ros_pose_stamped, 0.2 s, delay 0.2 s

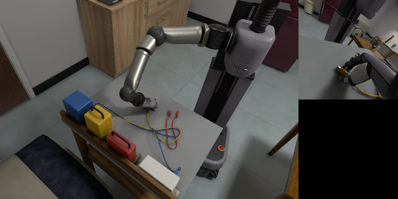R 359 -357 15, -25 -4 -97, -43 90 7, 15, tips 12 21 105, 20 49 105, 6 48 105, -8 34 55. Base. Camera 992 -169 788, -65 -20 -73, -36 93 7
pose: {position: {x: 0.3586, y: -0.3571, z: 0.0146}, orientation: {x: 0.225, y: -0.966, z: -0.007, w: 0.128}}
gripper: {position: 0.0152}
thumb: {thumb_x: 0.0115, thumb_y: 0.0206, thumb_z: 0.1048}
index: {index_x: 0.0201, index_y: 0.0485, index_z: 0.1053}
middle: {middle_x: 0.0056, middle_y: 0.0482, middle_z: 0.1050}
ring: {ring_x: -0.0082, ring_y: 0.0341, ring_z: 0.0553}
base: {forward: 0.0000, left: 0.0000, turn_left: 0.000}

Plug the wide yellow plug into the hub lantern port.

pose: {position: {x: 0.3587, y: -0.3571, z: 0.0145}, orientation: {x: 0.225, y: -0.966, z: -0.007, w: 0.128}}
gripper: {position: 0.0000}
thumb: {thumb_x: 0.0174, thumb_y: 0.0586, thumb_z: 0.0932}
index: {index_x: 0.0198, index_y: 0.0478, index_z: 0.1052}
middle: {middle_x: 0.0051, middle_y: 0.0477, middle_z: 0.1048}
ring: {ring_x: -0.0082, ring_y: 0.0341, ring_z: 0.0554}
base: {forward: 0.0000, left: 0.0001, turn_left: 0.000}
